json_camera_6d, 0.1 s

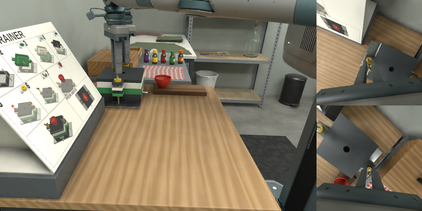R -155 -216 1110, -3 91 41, -51 -37 78, 16. L -158 -138 895, -4 91 42, -51 -38 78, 16. Base. Camera 406, 3 -91 -42
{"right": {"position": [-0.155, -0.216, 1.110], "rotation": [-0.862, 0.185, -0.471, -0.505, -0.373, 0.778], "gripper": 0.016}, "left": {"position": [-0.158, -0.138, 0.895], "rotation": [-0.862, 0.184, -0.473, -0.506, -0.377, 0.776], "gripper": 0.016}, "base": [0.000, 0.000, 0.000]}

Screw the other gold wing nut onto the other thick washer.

{"right": {"position": [-0.154, -0.213, 1.112], "rotation": [-0.862, 0.186, -0.472, -0.506, -0.374, 0.777], "gripper": 0.007}, "left": {"position": [-0.159, -0.135, 0.895], "rotation": [-0.862, 0.184, -0.472, -0.506, -0.377, 0.776], "gripper": 0.007}, "base": [0.000, 0.000, 0.000]}
